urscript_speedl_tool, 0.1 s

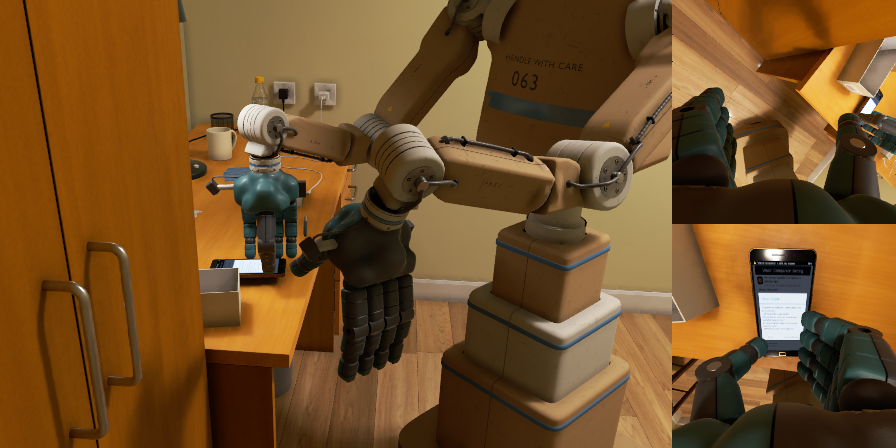R -128 540 1155, 2 100 -2, -4 2 100, 47, tips 0 -38 180, 43 34 184, 14 34 184, -14 34 184, -43 34 184. L 6 461 803, -31 91 26, -56 -40 73, 156, tips 0 97 180, 43 -93 183, 14 -93 183, -14 -93 183, -43 -93 183. Camera 589, 0 38 93, 100 -1 0

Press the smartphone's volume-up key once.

speedl(in_tool([-0.015, -0.050, -0.159, 0.42, 0.05, -0.19]), a=5) # right
rq_move(203) # right
set_thumb([0.000, 0.000, 0.000]) # right
set_index([0.000, 0.000, 0.000]) # right
set_middle([0.000, 0.000, 0.000]) # right
set_ring([0.000, 0.000, 0.000]) # right
set_little([0.000, 0.000, 0.000]) # right
speedl(in_tool([0.009, 0.096, -0.022, -0.16, 0.00, -0.05]), a=5) # left
rq_move(0) # left
set_thumb([0.000, 0.000, 0.000]) # left
set_index([0.000, 0.000, 0.000]) # left
set_middle([0.000, 0.000, 0.000]) # left
set_ring([0.000, 0.000, 0.000]) # left
set_little([0.000, 0.000, 0.000]) # left
